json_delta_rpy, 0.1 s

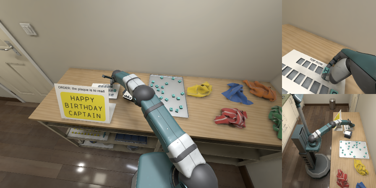R 668 519 40, -14 44 -89, 99 4 -14, 10, tips 15 29 124, 15 63 125, 7 44 63. Base. Camera 17 183 747, 63 7 -77, 12 -99 0

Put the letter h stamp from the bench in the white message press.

{"arm": {"position": {"x": 1.5, "y": -1.6, "z": -0.6}, "grip": 0.00}}
